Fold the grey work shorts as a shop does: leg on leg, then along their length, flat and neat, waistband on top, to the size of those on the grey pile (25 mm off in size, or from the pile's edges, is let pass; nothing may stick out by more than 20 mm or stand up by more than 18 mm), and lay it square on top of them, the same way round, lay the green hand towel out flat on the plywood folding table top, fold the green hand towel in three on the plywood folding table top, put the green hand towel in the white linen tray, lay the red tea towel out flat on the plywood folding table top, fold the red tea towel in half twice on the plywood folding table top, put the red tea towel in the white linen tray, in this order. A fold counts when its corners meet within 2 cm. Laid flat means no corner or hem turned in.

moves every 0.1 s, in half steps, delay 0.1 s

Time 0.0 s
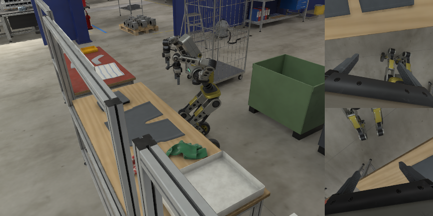C530 R500723826500600500516500401110e525683892 L520735756500600500484500599110e589696745

hold
E510500
E535498
E568497
E598495
E616494
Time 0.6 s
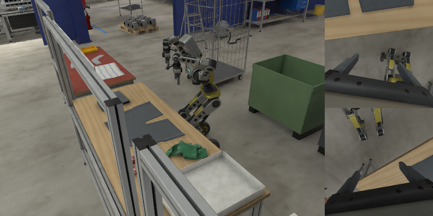C530 R500723826500600500516500401110e525683892 L520735756500600500485500599110e589696745

E618494
E601495
E570497
hold
hold
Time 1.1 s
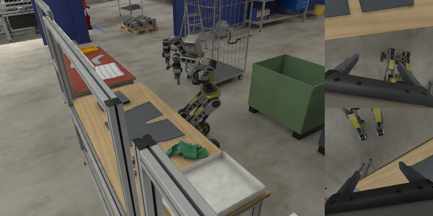C530 R500723826500600500516500401110e525683892 L520735756500600500485500599110e589696745

hold
hold
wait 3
B500500504
B500500516
B500500531
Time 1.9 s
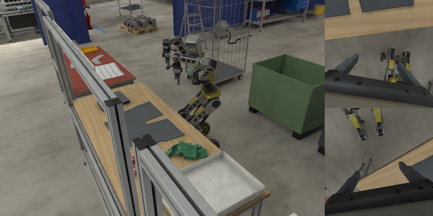C530 R500723826500600500516500401110e525683892 L520735756500600500484500599110e590696745

L502500499 B500500546
R501500497 L502500499 B500500557
L502500499 B500500565
L502500499 B500500569
B500500569
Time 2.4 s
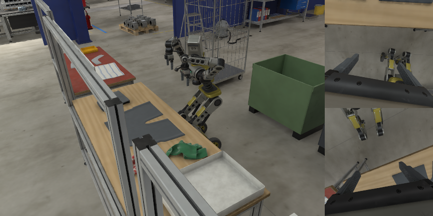C530 R506724811500600500534500406110e519684881 L539735746500600500466500594110e610696748

B500500565
B500500558
B500500549
B500500536
L498500500 B500500520
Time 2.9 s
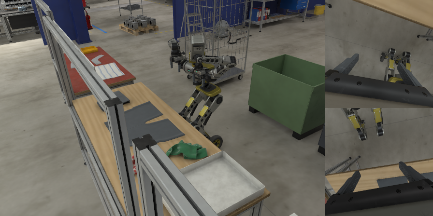C530 R519723795500600500555500416110e514684865 L566735740500600500445500584110e634696758

R498500502 B501500508
B505500508
L498500500 B511500517
B518500528
L500500498 B524501539
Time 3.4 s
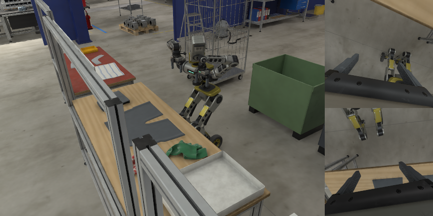C530 R520723790500600500560500420110e511683860 L571735738500600500440500580110e637696760

B530502548
B535502556
R500500498 B539502563
L502500500 B542502569
B544503573
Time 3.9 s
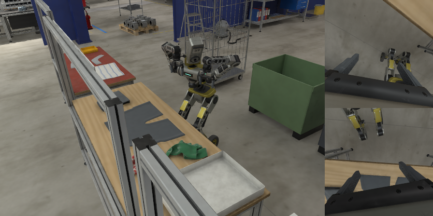C530 R521723768500600500574500433110e499683835 L580735727500600500426500567110e641696762

B546504575
B548504577
B548503577
B546503576
R502500501 B544503573
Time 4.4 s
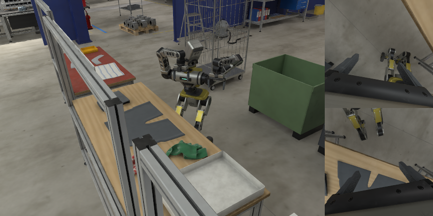C530 R529723737500600500591500457110e489684795 L599735714500600500410500543110e647696766

B542503569
B539502563
B535502556
L500500500 B529501548
B524501539
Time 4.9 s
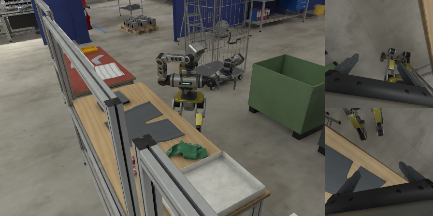C530 R544723712500600500598500482110e490684758 L617735708500600500402500518110e650696770

R499500501 L499500501 B518501529
B511500518
B505500508
R497498503 L497498500
hold
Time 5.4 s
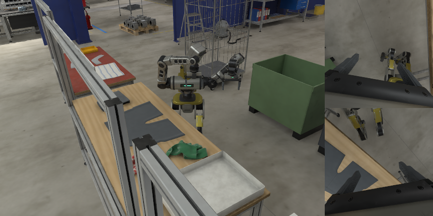C530 R551724704500600500600500492110e493684744 L624735707500600500400500508110e651696772

R500500500
hold
hold
E496500
E480500
E455501
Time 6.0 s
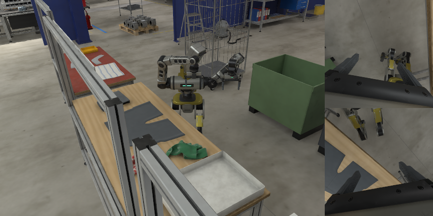C530 R551723704500600500600500492110e493683744 L624735707500600500400500509110e651696772

E425502
E396503
E371504
E353505
E342505
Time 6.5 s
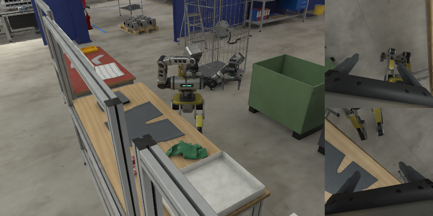C530 R551723704500600500600500492110e493683744 L624735707500600500400500509110e651696772

E340505
E346505
E359505
E380504
E407503
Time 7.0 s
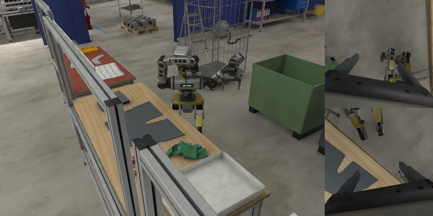C530 R551723704500600500600500492110e493683744 L624735707500600500400500509110e651696772

E439502
hold
hold
hold
hold
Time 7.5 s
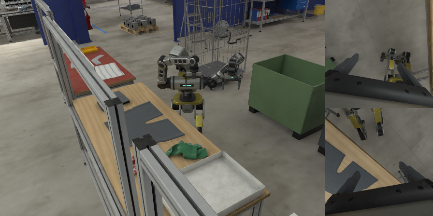C530 R551723704500600500600500492110e493683744 L624735707500600500400500509110e651696772

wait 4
R499500496499504499500
R495500488499510499500
R491500478496516498500e495504491
R490500469494524497500e491508487
R486500461493532496500e486508485
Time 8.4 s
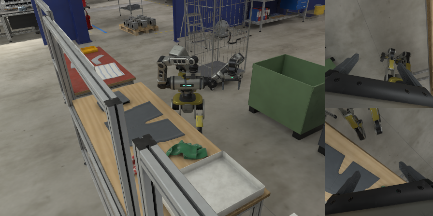C530 R550723702501600498599499484110e492684743 L624735707500600500400500509110e651696772

R482500454492538494500e485508484
R476502448490542493500e484510482
R471504440489550491500e481514480
R467504432490556490500e478516477
R462506426489562488500e477518475
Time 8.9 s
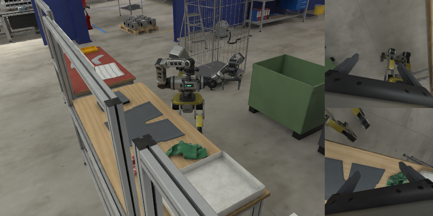C530 R543724686505599488582489444110e488687739 L624735707500600500400500509110e651696772

R453508421488566487500e474520475
R445512417489570485500e474522475
R439514414488576484500e471524475
R432518413486580483500e470528473
R424522412486582483500e468530475
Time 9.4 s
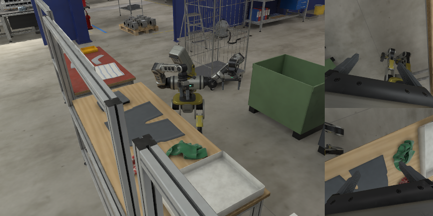C530 R529727663506596473526473407110e481693731 L624735707500600500400500509110e651696772

R415526415485582481500e468532475
R409530418484584480500e467534476
R402534422484586480500e468536478
R398538426484584480500e468536478
R393542433481584480500e467538479
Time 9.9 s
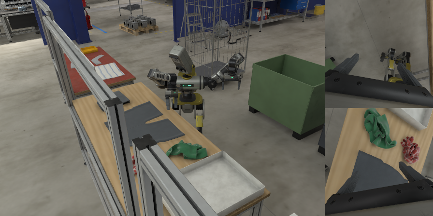C530 R504736641496591459447463423110e472702724 L624735707500600500400500509110e651696772

R389544439479582481500e468538483
R387546447479578481500e469538485
R387546455478576482500e471538486
R389546464478574485500e473538489
R392546472476568486500e472536491
